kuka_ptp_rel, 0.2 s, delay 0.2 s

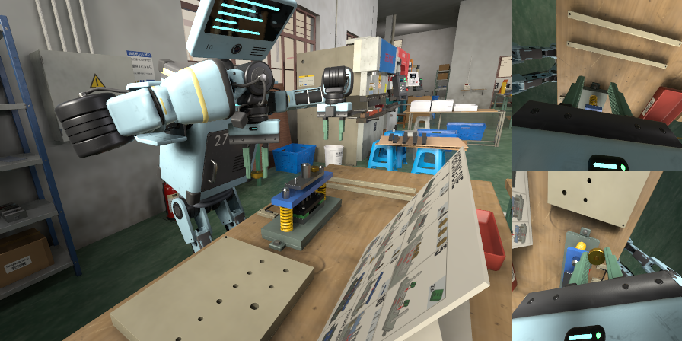R joints 108 51 -75 122 97 -102 -54, 397 -219 201, 0 0 -100, -82 -58 0, 28. L joints 112 57 -77 127 100 -101 -15, 373 243 212, 0 0 -100, 100 7 1, 45. Torso joints 462. Base. Camera 784 -653 377, -64 71 -28, 75 66 -6

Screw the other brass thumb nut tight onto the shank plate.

R: PTP_REL {A1 0.47, A2 -4.45, A3 -0.71, A4 -1.97, A5 -0.36, A6 0.10, A7 -20.84}
R: GRIP(0.0)
L: PTP_REL {A1 0.03, A2 -0.02, A3 0.02, A4 0.06, A5 0.03, A6 -0.02, A7 0.09}
